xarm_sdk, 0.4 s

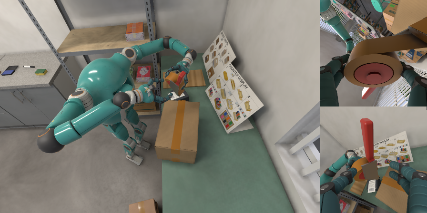R 458 -30 446, 44 84 -31, 70 -54 -47, 68, tips 0 -44 145, 12 41 147, -12 41 146. L 447 114 369, -6 -99 -13, 80 3 -60, 98, tips 0 58 146, 12 -55 147, -12 -58 148. Base. Camera 738 -532 1015, -34 53 -78, 89 45 -9
right.set_servo_cartesian([458.4, -30.3, 446.1, -123.6, -55.6, 1.4])
right.set_gripper_position(459)
right.move_thumb(0.0, -44.2, 145.3)
right.move_index(11.5, 41.3, 146.5)
right.move_middle(-11.5, 40.8, 146.4)
left.set_servo_cartesian([446.5, 113.9, 368.9, -101.7, 51.9, 167.4])
left.set_gripper_position(659)
left.move_thumb(0.0, 58.4, 146.1)
left.move_index(11.5, -55.2, 146.8)
left.move_middle(-11.5, -57.9, 147.5)
base.move(0.0, 0.0, 0.0)

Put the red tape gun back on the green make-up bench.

right.set_servo_cartesian([466.1, -17.8, 410.8, -121.5, -37.1, -14.5])
right.set_gripper_position(505)
right.move_thumb(0.0, -46.7, 145.8)
right.move_index(11.5, 45.6, 146.2)
right.move_middle(-11.5, 45.8, 146.4)
left.set_servo_cartesian([473.6, 178.9, 368.5, -132.8, 41.8, 154.8])
left.set_gripper_position(560)
left.move_thumb(0.0, 30.7, 146.0)
left.move_index(11.5, -29.5, 146.1)
left.move_middle(-11.5, -37.3, 148.0)
base.move(0.0, -0.1, 0.0)
